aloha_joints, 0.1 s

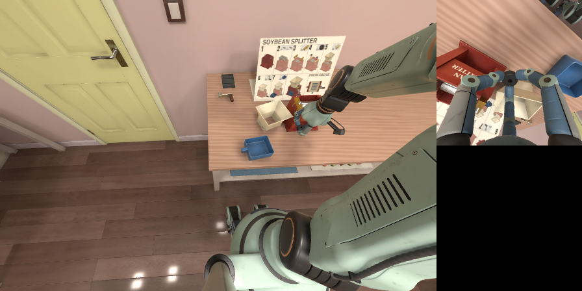R joints 24 5 125 7 33 -120, 364 -159 117, 16 -6 -98, -2 100 -7, 23, tips 0 -18 146, 19 10 146, -16 10 146. Torso joints 271. Base. Camera 36 207 620, 46 -2 -89, -5 -100 0
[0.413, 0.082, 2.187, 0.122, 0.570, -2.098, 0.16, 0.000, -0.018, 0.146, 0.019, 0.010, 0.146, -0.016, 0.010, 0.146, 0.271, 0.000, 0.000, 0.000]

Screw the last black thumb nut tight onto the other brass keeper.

[0.413, 0.077, 2.074, 0.108, 0.659, -2.320, 0.05, 0.000, -0.007, 0.141, 0.004, 0.003, 0.139, -0.002, 0.000, 0.139, 0.271, 0.000, 0.000, 0.000]
